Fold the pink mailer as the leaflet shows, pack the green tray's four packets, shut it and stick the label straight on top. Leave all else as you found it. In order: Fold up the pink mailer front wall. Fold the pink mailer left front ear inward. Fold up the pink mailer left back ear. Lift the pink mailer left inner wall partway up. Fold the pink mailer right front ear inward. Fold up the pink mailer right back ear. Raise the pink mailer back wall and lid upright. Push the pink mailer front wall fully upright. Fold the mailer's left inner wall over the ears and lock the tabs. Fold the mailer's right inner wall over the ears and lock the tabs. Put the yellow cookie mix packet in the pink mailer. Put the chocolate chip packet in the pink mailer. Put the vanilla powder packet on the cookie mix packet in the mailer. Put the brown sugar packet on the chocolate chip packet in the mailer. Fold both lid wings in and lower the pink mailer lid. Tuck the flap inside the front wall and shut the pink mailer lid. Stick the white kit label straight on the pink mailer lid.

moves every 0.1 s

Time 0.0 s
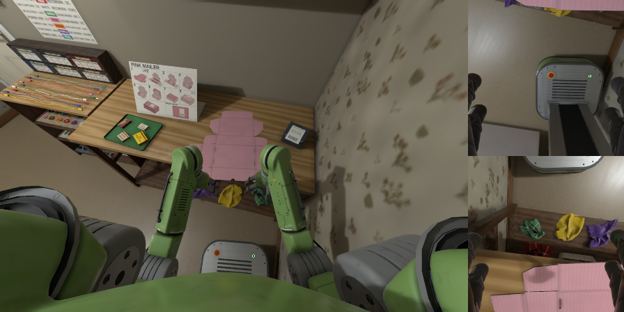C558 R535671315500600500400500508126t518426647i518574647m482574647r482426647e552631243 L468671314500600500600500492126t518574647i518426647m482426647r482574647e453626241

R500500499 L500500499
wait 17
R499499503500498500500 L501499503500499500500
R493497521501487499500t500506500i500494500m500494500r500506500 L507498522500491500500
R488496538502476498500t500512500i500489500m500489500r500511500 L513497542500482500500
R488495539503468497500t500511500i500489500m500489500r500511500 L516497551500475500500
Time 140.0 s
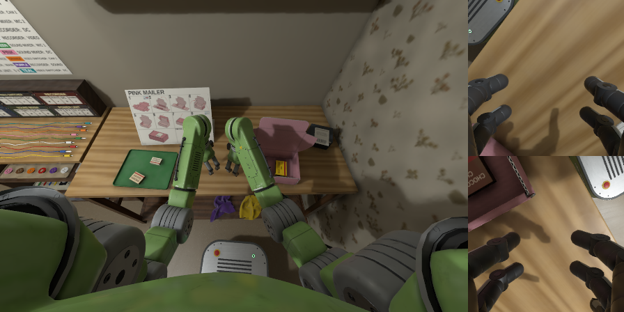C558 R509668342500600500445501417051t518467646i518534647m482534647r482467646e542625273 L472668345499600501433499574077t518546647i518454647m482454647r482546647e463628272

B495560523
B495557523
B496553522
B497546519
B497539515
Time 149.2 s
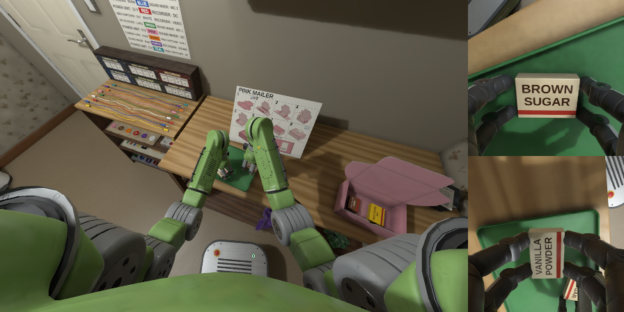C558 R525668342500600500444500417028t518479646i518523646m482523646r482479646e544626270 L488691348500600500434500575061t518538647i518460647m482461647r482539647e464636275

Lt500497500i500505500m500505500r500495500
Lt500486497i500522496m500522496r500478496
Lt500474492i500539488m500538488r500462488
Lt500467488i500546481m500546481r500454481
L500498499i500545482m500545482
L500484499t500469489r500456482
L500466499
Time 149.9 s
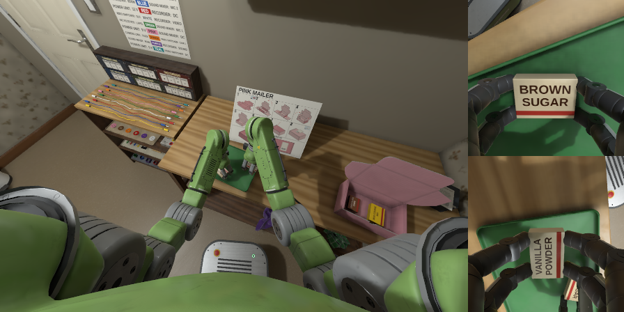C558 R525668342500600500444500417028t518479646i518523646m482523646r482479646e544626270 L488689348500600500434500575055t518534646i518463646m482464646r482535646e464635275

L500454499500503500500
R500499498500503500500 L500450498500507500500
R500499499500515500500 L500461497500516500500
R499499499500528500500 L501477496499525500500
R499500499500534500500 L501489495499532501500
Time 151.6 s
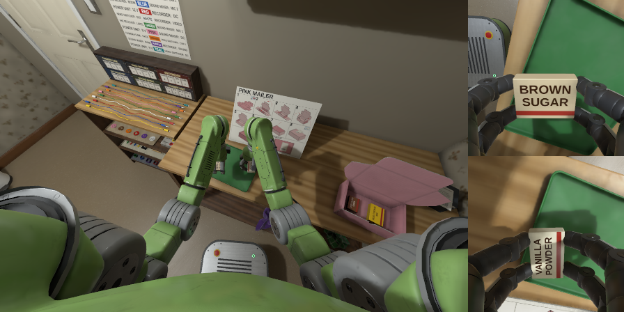C558 R524669342500600499400500508028t518479646i518523646m482523646r482479646e544630271 L488669345500600500508500600055t518534646i518463646m482464646r482535646e464626274

L500499498
hold
hold
hold
B499498495
B495490482
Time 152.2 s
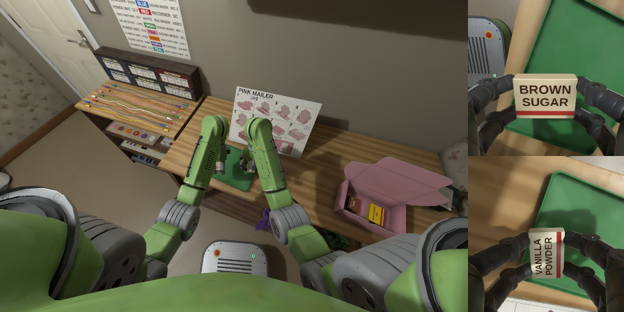C558 R524669342500600499400500508028t518479646i518523646m482523646r482479646e544630271 L488669345500600500508500600055t518534646i518463646m482464646r482535646e464626274

B490480464
B486472449
B484468440
B483467438
B484470444
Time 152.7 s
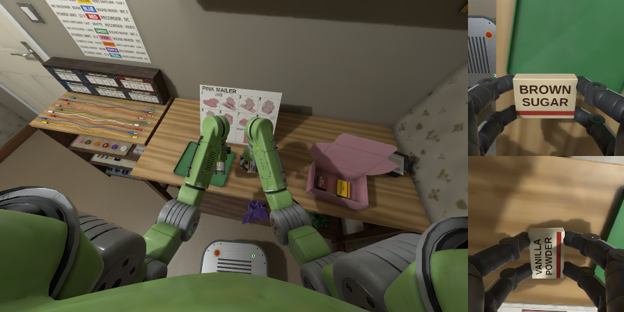C558 R524669342500600499400500508028t518479646i518523646m482523646r482479646e543630271 L488668344500600500508500600055t518534646i518463646m482464646r482535646e463626274

B488476456
B493486474
B498494490
L495501502 B501491496
B502481493
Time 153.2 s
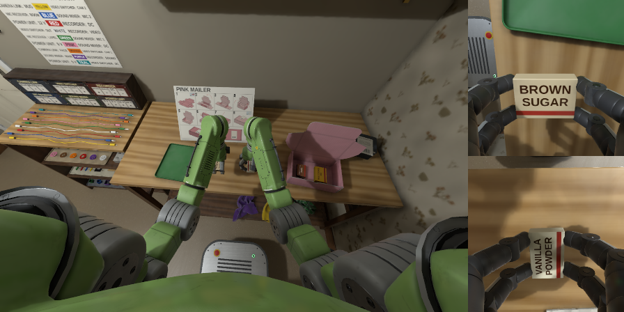C558 R524669342500600499400500508028t518479646i518523646m482523646r482479646e545630272 L488669345500600500508500600055t518534646i518463646m482464646r482535646e465626275

B501469488
B501459484
B502450481
B502444478
B502440476
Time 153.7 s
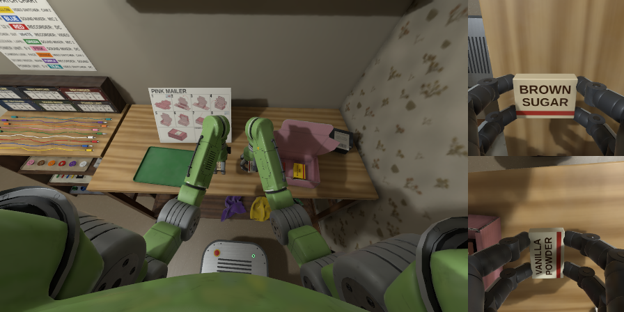C558 R525669342500600500400500508028t518479646i518523646m482523646r482479646e544630271 L488668345500600500508500600055t518534646i518463646m482464646r482535646e464626275

B502438476
B502440476
B502442477
B502446478
B502453481
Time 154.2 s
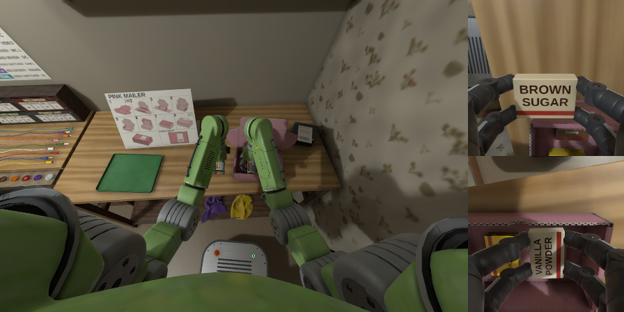C558 R524669342500600499400500508028t518479646i518523646m482523646r482479646e543630271 L487669345500600500508500600055t518534646i518463646m482464646r482535646e463626274

B501461484
B501471489
B501482493
hold
hold
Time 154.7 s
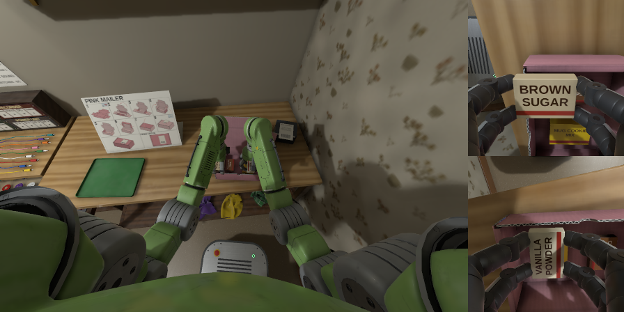C558 R523669342499600499400499508028t518479646i518523646m482523646r482479646e542630272 L486669345500600500508500600055t518534646i518463646m482464646r482535646e462626274

hold
hold
hold
hold
hold
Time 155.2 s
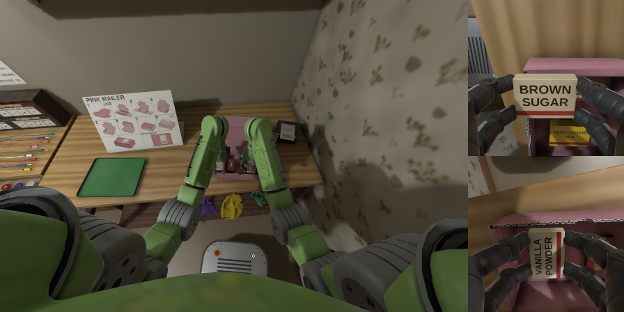C558 R524669342500600499400500508028t518479646i518523646m482523646r482479646e544630271 L488669345500600500508500600055t518534646i518463646m482464646r482535646e464626274

hold
hold
R499499502
R499501520500499500500
R500505538501498500500
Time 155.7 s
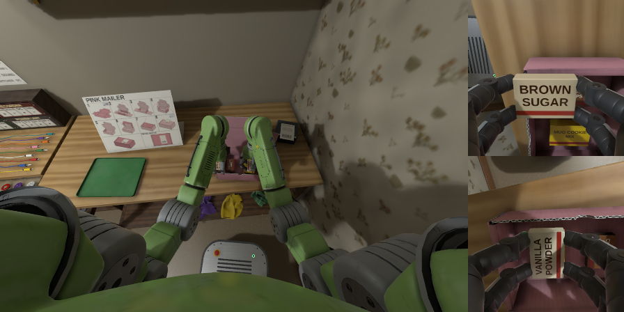C558 R524669346500600499400500507028t518479646i518523646m482523646r482479646e544629275 L488669345500600500508500600055t518534646i518463646m482464646r482535646e464626275

R500516535
R500528521501499500500
R500535507
R500534500
R500527497
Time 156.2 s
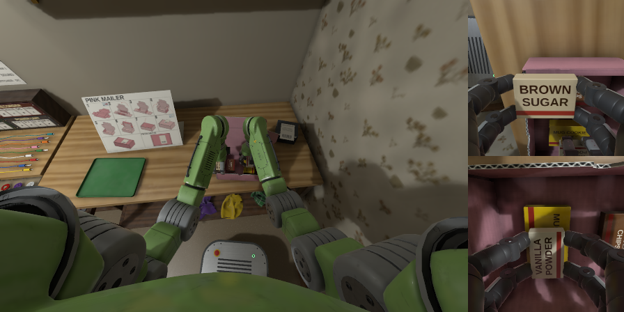C558 R524683355500600499400500506028t518479646i518523646m482523646r482479646e542631281 L488669344500600500508500600055t518534646i518463646m482464646r482535646e464626274

R500518498
R501510499
R501504499t500531484i500458478m500459478
hold
hold
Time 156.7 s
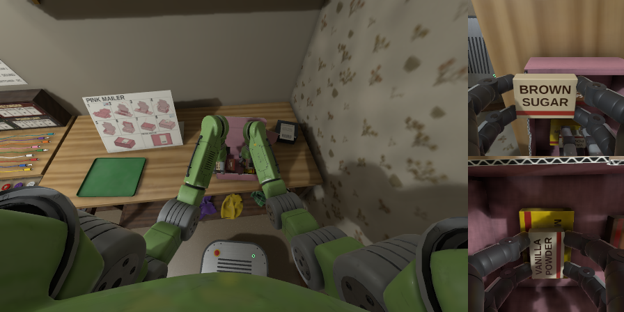C558 R524687356500600500400500506028t518479646i518523646m482523646r482479646e543632282 L488669345500600500508500600055t518534646i518463646m482464646r482535646e464626275

Rt500516494i500477492m500477492r500523491
Rt500500501i500499500m500499500r500501500
Rt500499500i500501500m500501500r500499500
Rt500499500i500501500m500501500r500499500
Rt500498500i500501500m500501500r500499500
Rt500498500i500502500m500502500r500499500
Rt500492500i500507500m500507500r500493500
Rt500490500i500508500m500509500r500491500
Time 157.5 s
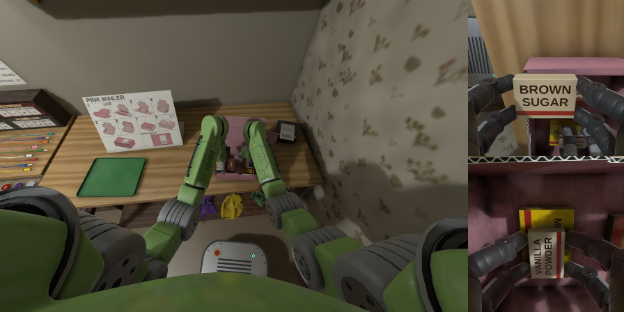C558 R524687356500600501400500506038t519473646i518527645m482527646r482475646e543632282 L488669345500600500508500600055t518534646i518463646m482464646r482535646e464626275

Ri500509501m500509501r500490501
Rt500498500i500509501m500509501r500491501
R500496498i500508502r500497501
R500481498m500506501r500501500
R501463499i500499501m500499501r500503500
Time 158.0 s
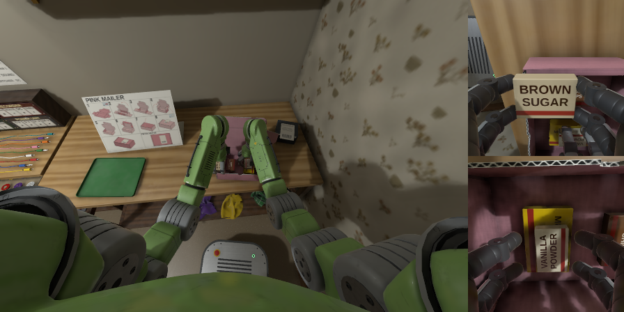C558 R524682356500600500400500506053t519468646i518537647m482537647r482467647e543631281 L488669345500600500508500600055t518534646i518463646m482464646r482535646e464626274

R501452498i500495500m500496500
R512456496m500495500 L508499505
R531470493 L521501518500499500500
R546485491m500498500 L530504527500498500500
R553494490 L532507528
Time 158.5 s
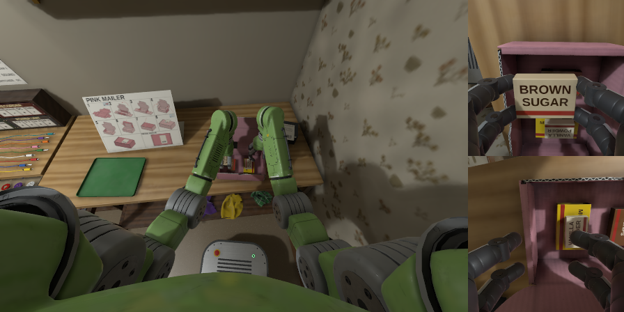C558 R538666353500600501400500506048t519468646i518532647m482532647r482468647e547627280 L497670353500600499507501600055t518534646i518463646m482464646r482535646e468625282

R542497492 L524515521501499500500
R521498495 L512525509
L502531501
L497531498
L497527498
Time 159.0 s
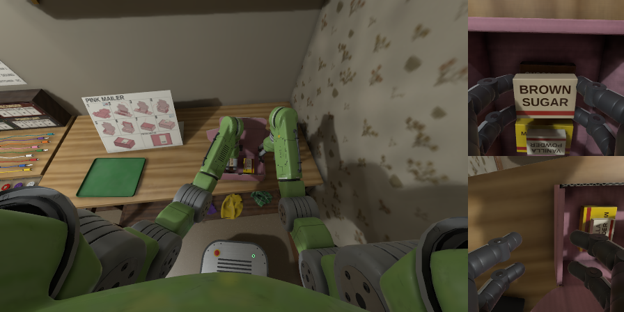C558 R546666351500600500400500506048t519468646i518532647m482532647r482468647e551627278 L501684357500600499506501600055t518534646i518463646m482464646r482535646e472627287

R500500499 L499520499
L500511500
L500504499
L500501498
hold
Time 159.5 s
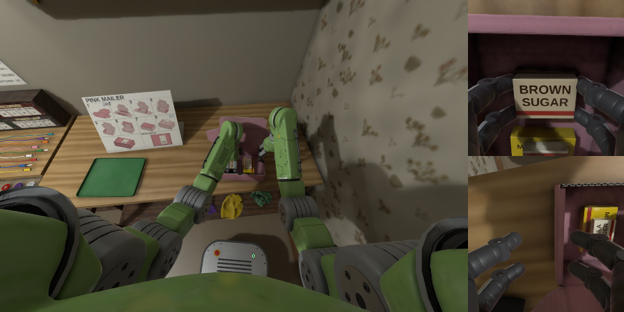C558 R546666351500600500400500506048t519468646i518532647m482532647r482468647e550627278 L501688357500600500506500600055t518534646i518463646m482464646r482535646e471629286

R499499499
hold
Rt500502501i500497500m500497500r500503500 Lt500477494i500536489m500535489r500466490
Rt500504501i500494500m500495500r500505500 Lt500492499i500513498m500513498r500488498
Rt500505500m500495500r500505500 Lt500501500i500500501m500500501r500501500
Rt500501500i500498500m500498500r500501500 Lt500501500i500499500m500499500r500501500
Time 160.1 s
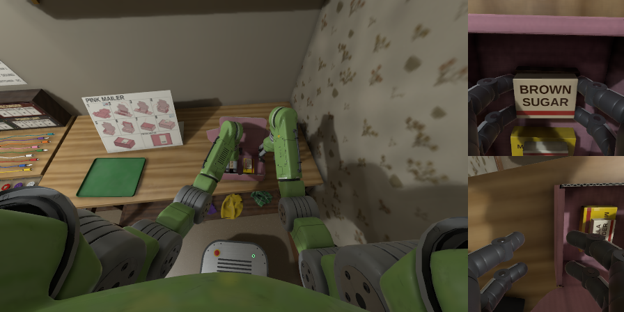C558 R546666351500600500400500506042t519471647i518529647m482529647r482471647e550627278 L501688357500600500506500600057t518535646i518463646m482464646r482536646e471629286

Rt500509498i500488497m500487497r500512497 Lt500501500i500498500m500498500r500501500
Rt500502500i500498500m500498500r500502500 Lt500501500i500498500m500498500r500501500
Rt500508498i500489497m500490497r500510497 Lt500505500i500495500m500495500r500505500
Rt500498500i500504501m500504501r500497501 Lt500508500i500494500m500494500r500507500
Rt500498501r500497501 Lt500509500i500496500r500507500
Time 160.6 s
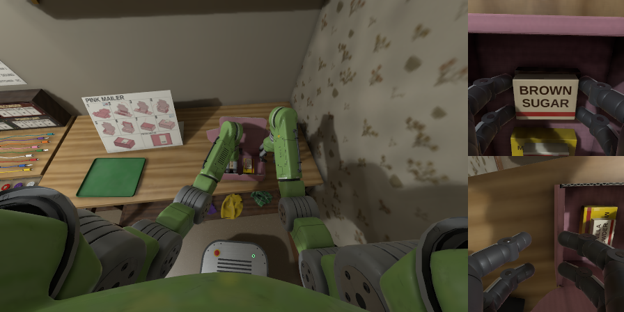C558 R546666351500600500400500506025t519479645i518519645m482520645r482480645e550627278 L501689357500600500506500600068t518541646i518457647m482458647r482541646e471629286

Lt500505500r500503500
R500497499500498500500 L499497499t500501500m500499500
R498486499500485500500e500484501 L499484499t500498500e500500501
R497473498500472500500 L500469499
R496467497500466500500 L500456500500499500500t500499500
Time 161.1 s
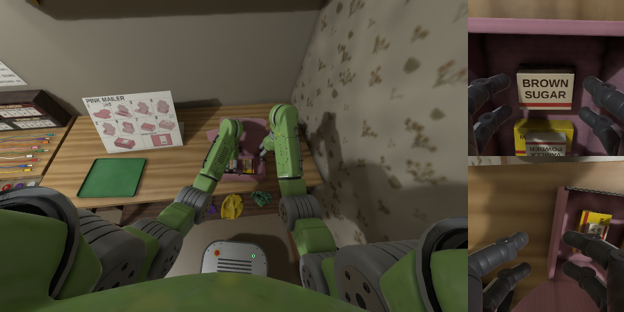C558 R546661351500600500401500485034t519475647i518525646m482525646r482475646e550622277 L501683357500600500506500600073t518545646i518456647m482456647r482545646e471630286

R496468498500465500500 L497450498500497500500
R498468502500464500500 L487449497500488500500
R499471506500464501500 L477452496499478500500
R501474512501465502500 L470455496499471500500
R504478519502465503500 L467457497499469500500
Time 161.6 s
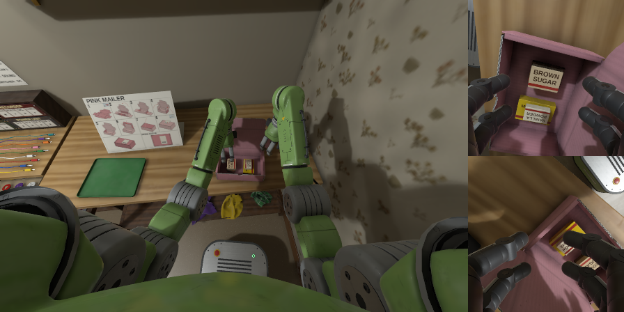C558 R545646354498600500431499428034t519475647i518525646m482525646r482475646e550609281 L493658356501600501478499598073t518544646i518456647m482456647r482545646e468621287

R507482526502465505500 L466460505499478499500
R509485532502465506500 L469462516499491497500
R511488536503465507500 L476470529499509495500
R511490536503468506500 L483480537500524494500
R508493523502480504500 L488486541501532493500
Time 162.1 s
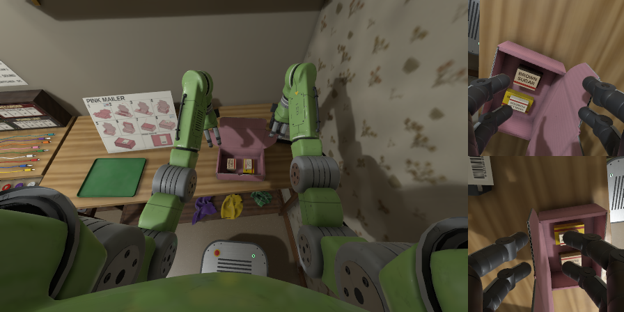C558 R549639371488599499488497401034t519475647i518525646m482525646r482475646e555596297 L479641367508600499475503597073t518544646i518456647m482456647r482545646e463606296

R503497508 L491488538502532493500
R500499499502499500500 L495492521503521496500
L498496505
R500498496 L500498497
hold
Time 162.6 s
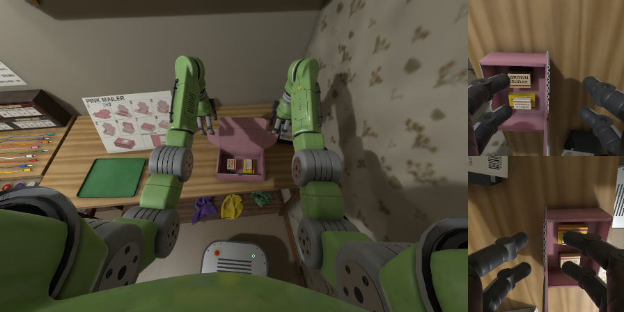C558 R550638373486599500494499400034t519475647i518525646m482525646r482475646e556595298 L477638377514599498506501600073t518544646i518456647m482456647r482545646e461600305

L500500499500500500500
hold
R500500500
R500500500
hold
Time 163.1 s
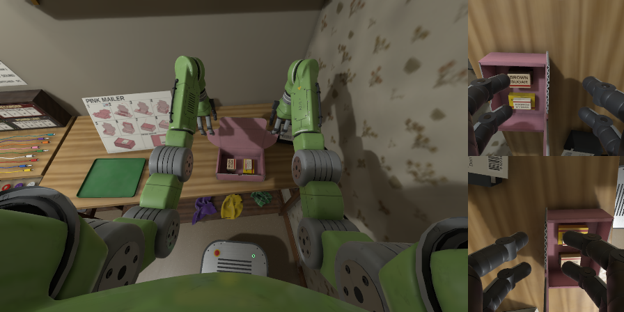C558 R550638373486599499494499400034t519475647i518525646m482525646r482475646e556595298 L477638377514599498506502600073t518544646i518456647m482456647r482545646e461600305

R500499498
hold
hold
R499505499499500500500 L502505500t500494500i500505500m500505500r500494500
R499511499498500501500 L504511501499500500500t500489500i500511500m500511500r500488500
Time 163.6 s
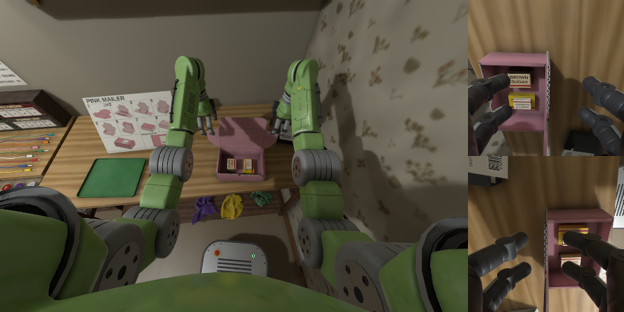C558 R550639373486599499494498400034t519475647i518525646m482525646r482475646e555595299 L477639377514599498506501600071t518544646i518456647m482456647r482544646e461601305

R498518498 L504518500t500488500i500512500m500512500r500488500
R497523498 L504523498t500488500i500512500m500512500r500488500
R496526497 L504526497t500496500i500504500m500504500r500496500
R496524498 L503524497t500492498i500513497m500513497r500487497
R498515498 L501515498t500498500i500502500m500502500r500498500
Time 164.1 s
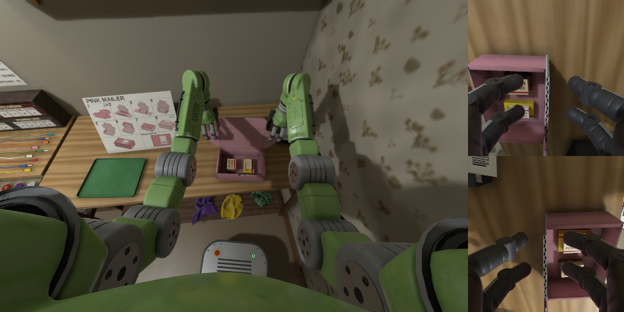C558 R549651373486599498494497400034t519475647i518525646m482525646r482475646e555602298 L480651377514599496506503600043t518529646i518470646m482470646r482529646e462608305

Lt500496500i500505500m500505500r500496500
Lt500492499i500511498m500511498r500490498
Lt500480493i500529489m500529489r500472490
L500499498t500498500i500504499m500504499r500497500
Lt500507502i500491503m500491503r500509503
